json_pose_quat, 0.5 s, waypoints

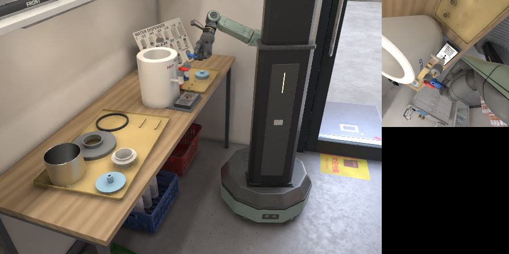R -60 431 1052, -95 30 0, 0 0 -100, 0, tips 20 43 148, 22 67 150, 8 54 76, -13 52 67. Base. Camera -1681 362 1683, 83 6 -55, 4 -100 -4
{"arm": {"position": [-0.060, 0.431, 1.052], "rotation": [0.570, -0.570, -0.419, 0.418], "gripper": 0.000, "thumb": [0.020, 0.043, 0.148], "index": [0.022, 0.067, 0.150], "middle": [0.008, 0.054, 0.076], "ring": [-0.013, 0.052, 0.067]}, "base": [0.000, 0.000, 0.000]}

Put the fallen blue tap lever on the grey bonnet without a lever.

{"arm": {"position": [-0.055, 0.425, 1.094], "rotation": [0.569, -0.568, -0.421, 0.420], "thumb": [0.021, 0.051, 0.145], "index": [0.023, 0.059, 0.147], "middle": [0.008, 0.053, 0.077]}}
